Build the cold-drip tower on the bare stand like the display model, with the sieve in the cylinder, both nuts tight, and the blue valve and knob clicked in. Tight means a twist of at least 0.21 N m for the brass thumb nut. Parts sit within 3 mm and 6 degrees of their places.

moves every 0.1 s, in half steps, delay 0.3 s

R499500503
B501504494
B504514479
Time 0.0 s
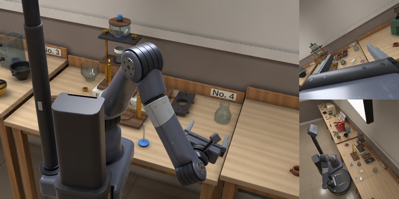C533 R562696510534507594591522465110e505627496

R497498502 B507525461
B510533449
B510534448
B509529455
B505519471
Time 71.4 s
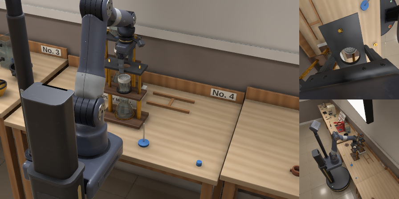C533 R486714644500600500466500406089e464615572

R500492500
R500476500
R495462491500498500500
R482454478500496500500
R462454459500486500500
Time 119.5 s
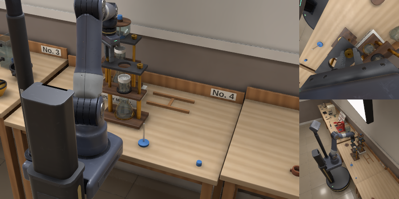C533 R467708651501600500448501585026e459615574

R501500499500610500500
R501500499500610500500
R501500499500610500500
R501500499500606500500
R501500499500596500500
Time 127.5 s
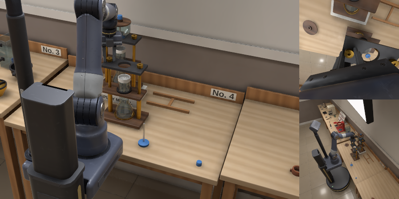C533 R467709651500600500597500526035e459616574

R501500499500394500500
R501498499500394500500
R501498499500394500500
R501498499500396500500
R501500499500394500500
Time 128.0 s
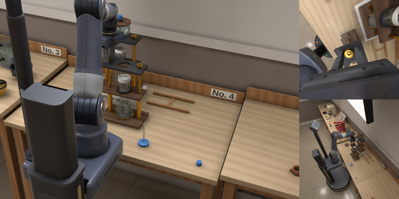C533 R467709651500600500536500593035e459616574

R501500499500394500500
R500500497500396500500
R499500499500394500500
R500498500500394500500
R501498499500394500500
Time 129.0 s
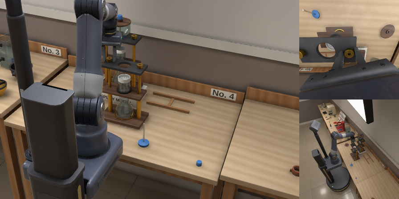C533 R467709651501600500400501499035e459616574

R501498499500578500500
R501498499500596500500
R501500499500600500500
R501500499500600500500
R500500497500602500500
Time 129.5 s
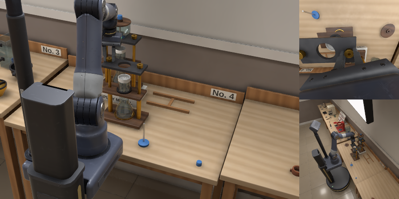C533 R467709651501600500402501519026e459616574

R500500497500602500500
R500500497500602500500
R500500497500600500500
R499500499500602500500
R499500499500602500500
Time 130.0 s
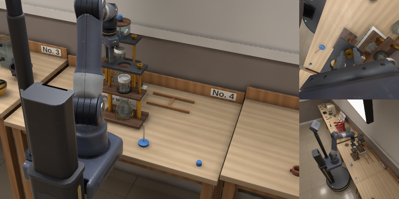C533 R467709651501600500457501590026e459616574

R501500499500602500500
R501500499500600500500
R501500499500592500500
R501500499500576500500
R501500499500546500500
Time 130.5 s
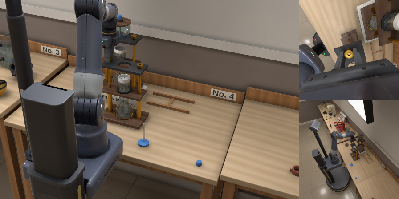C533 R467709651501600499547500589026e459616574

hold
hold
hold
R501500499500516500500
R501500499500530500500
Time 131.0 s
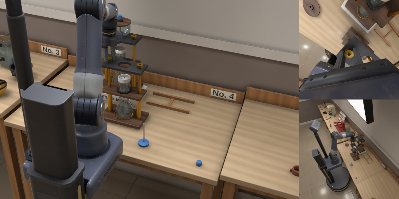C533 R467709651500600499580500559026e459616574

R501500499500534500500
R501500499501534501500
R501500499501524501500
R501500499500512500500
hold
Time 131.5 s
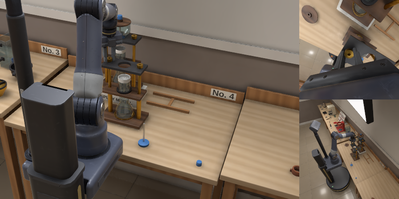C533 R467709651500600499590500544026e459616574

hold
R501500499500504500514
hold
hold
hold
hold
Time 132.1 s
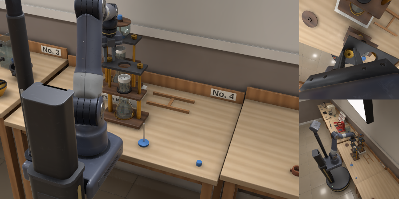C533 R467709651500600500593500537027e459616574

hold
R499484499
R497468500501496499500
R487454512501484499500
R472446526503466497500
R456458538504438496500
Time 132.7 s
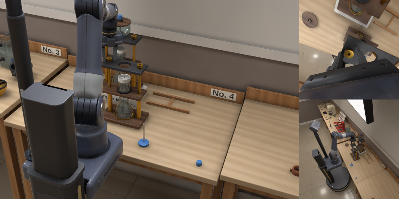C533 R467708651500600499593500536040e459616574

R448472544507414493540
R451490541506404492540
R456504535507402490540
R461512531506400489540
R464516529506400486540
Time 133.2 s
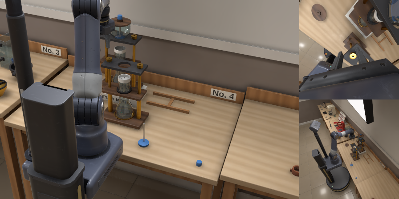C533 R458697659503600504569495572042e456616575

R465520530505402485540
R468524530506402483532
R469526532505402482500
R469528529503402480500
R471528530504402477500
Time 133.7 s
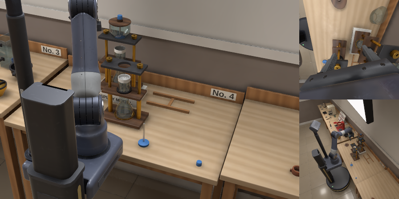C533 R447701668507599513482488598087e452618580

R474530530504404475500
R475532532504404472500
R475532532502404470500
R476532533500404467500
R478532532501406466500
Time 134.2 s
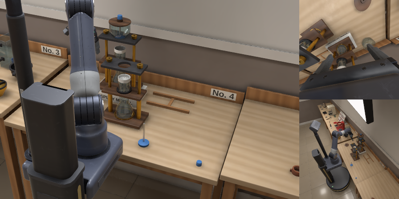C533 R438709677510597524410498544110e448621585

R479534533501406463500
R479534533500408462500
R482534536498408460500
R483534535500410459500
R485534533500410456500
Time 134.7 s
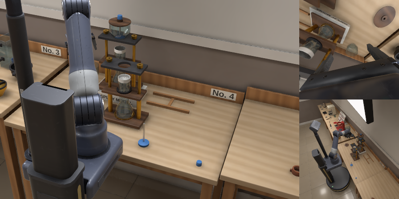C533 R432718686513593535413527459110e443625592

R486536535499412455500
R489536538497412450500
R490536539496414449500
R492536538497416448500
R495536538496416446500
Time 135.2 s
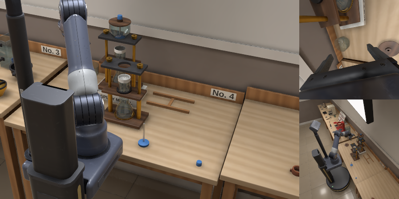C533 R427728696515588545489547413110e439632601

R494542541495418445500
R497550549496422443500
R502558555497436450500
R507562557497454462500
R510552546498474477500
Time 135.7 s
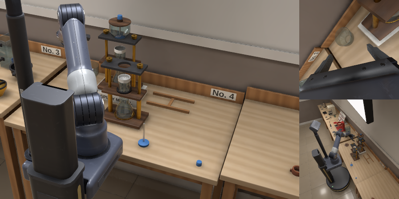C533 R424739708518582555573526437110e435642610

R509536530
R507518516
R503506506
R501500501500502500500
hold
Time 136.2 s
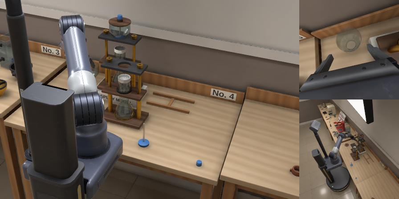C533 R425754721520578559595499469110e433657620

hold
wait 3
R502496496
hold
hold
hold
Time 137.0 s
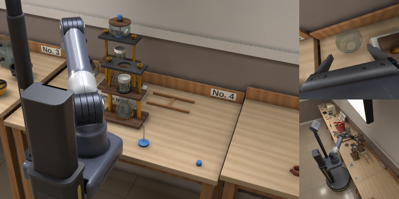C533 R425755722521578559595499468110e433659621

R507504507
R512514516
R517526527
R517532536
R516532537
R516528534
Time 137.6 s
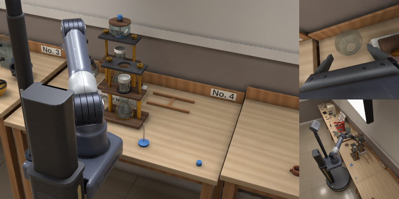C533 R427757724521578559595499468110e434661623

R513524529
R509520524
R505512514
R503504506
hold
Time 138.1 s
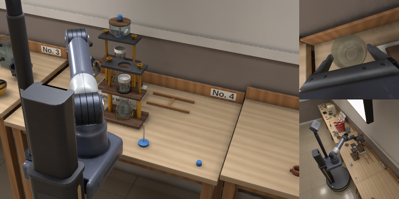C533 R431766734521578559595499468110e436674629

hold
hold
R501496499501500501489
hold
hold
hold
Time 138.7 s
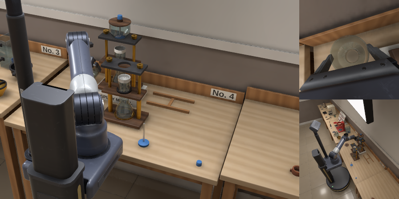C533 R431767736521578559595499468110e436678630

R500490497
R500476497500500500493
R500448489
R497420473
R493404452501498499500
R492402428500496500500
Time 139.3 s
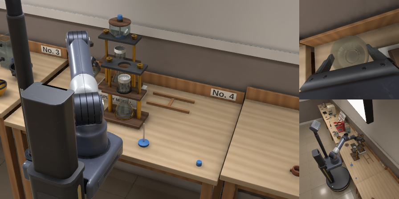C533 R431765736520578559595500468104e436676630

R494406409500496500500
R498410404500496500500
R500416401500496500500
R505418400
R509420398500498500500
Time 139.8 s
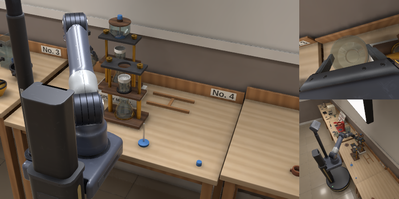C533 R430742721519577560595500470104e437650617

R513420397
R519420397497498500500
R522420397
R527424400500500500500
R534424399500502500500
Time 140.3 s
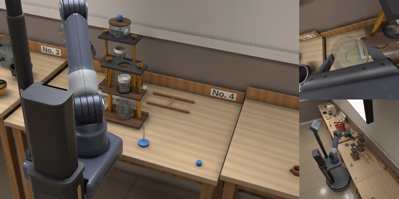C533 R431720695518577561596500473104e441626593

R542426398500504500500
R547430401500506500500
R557434403500510500500
R568438406500514500500
R579444412500518500500
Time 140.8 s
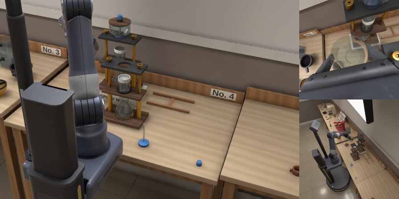C533 R439700668518577561596500472104e451612562

R590454418500524500500
R601468433499530499500
R608486451497534500500
R596500473500530500500
R571508494500522500500
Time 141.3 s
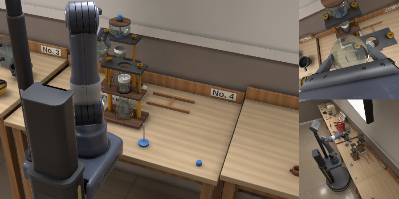C533 R458685644526577558591500459104e459612531

R544510506500512500500
R522506509500506500500
R508502506
hold
hold
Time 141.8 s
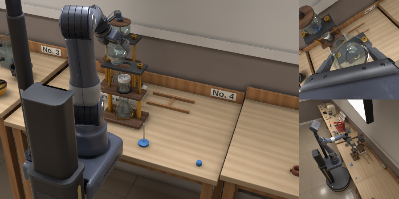C533 R479685637538578550580500440104e456612527

hold
hold
hold
R501500501
hold
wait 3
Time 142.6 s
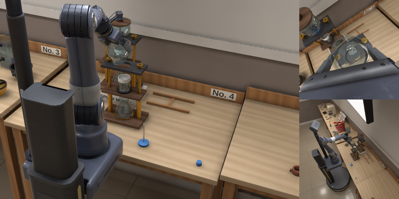C533 R480685638538578550579500439104e456612529

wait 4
R510500510499500499500
R519504523
R527514535
R526524536
R518532525
R507536507
R501534499
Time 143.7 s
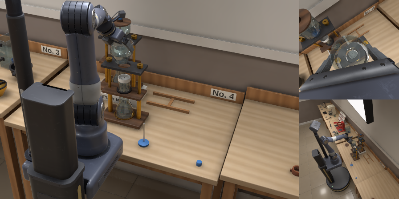C533 R483687643539578549579499439104e455611535

R500530497
R501522499
R501510499
hold
hold
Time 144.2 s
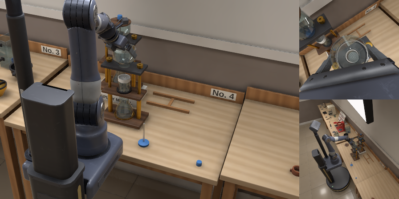C533 R485696646539578549579499439104e456611543

R500500500500500500510
hold
hold
R501500499
R500498497
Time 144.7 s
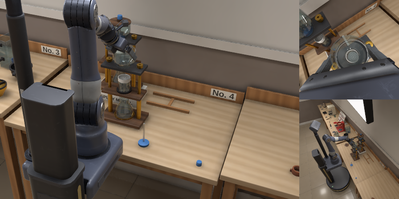C533 R485698646539578550580499439105e456611543

R495492489
R487482480
R477466467
R469458455
R472462447
R484478439500502500500
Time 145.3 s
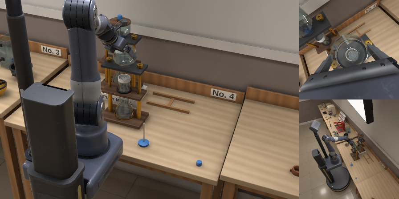C533 R484696644539578550579499439110e456611540

R504506419499510501500
R523530405496516504460
R540556405485522514460
R552578415474528525460
R556590431468532533460
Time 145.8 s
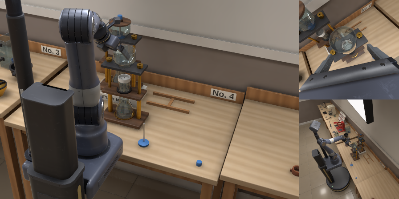C533 R479690628540578548578499437110e456614521

R556596442469532537460
R557600452470530541460
R555602459473530542462
R554604464478528537500
R551604469483524529500
